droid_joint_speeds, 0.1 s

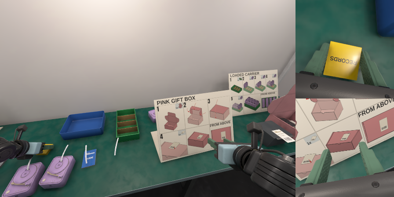R joints 72 55 -54 137 21 -80 -116, 516 -216 187, 82 9 -57, 10 -99 -1, 50. L joints 34 81 -31 91 63 -32 -155, 504 593 17, 59 9 -80, 13 -99 -1, 54. Torso joints 404. Base. Camera 203 12 568, 83 11 -55, 13 -99 0

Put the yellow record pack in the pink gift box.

[0.00, 0.01, 0.00, 0.00, 0.00, 0.00, 0.00, 0.55, 0.00, 0.17, 0.04, 0.14, 0.10, -0.05, 0.06, 0.55, 0.000, 0.000, 0.000, 0.00]
